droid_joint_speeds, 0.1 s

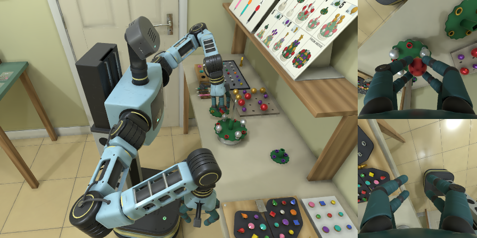R joints 135 96 -108 118 -81 116 24, 335 -422 939, 0 0 -100, -100 -1 0, 36, tips 19 -26 131, 19 26 131, -19 26 131, -19 -26 131. L joints 123 50 -101 131 -80 80 152, 390 116 926, 28 -8 -96, 31 95 1, 16, tips 19 16 130, 19 -16 130, -19 -16 130, -19 18 131. Torso joints 545. Base. Camera 340 -765 1601, -13 74 -65, 99 17 0

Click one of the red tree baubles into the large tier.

[0.00, 0.00, 0.00, 0.00, 0.00, 0.00, 0.00, 0.68, 0.000, 0.000, 0.000, 0.000, 0.000, 0.000, 0.000, 0.000, 0.000, 0.000, 0.000, 0.000, -0.02, -0.10, 0.01, 0.02, 0.01, 0.01, 0.13, 0.99, 0.000, 0.000, 0.000, 0.000, 0.000, 0.000, 0.000, 0.000, 0.000, 0.000, 0.000, 0.000, 0.000, 0.000, 0.000, 0.00]
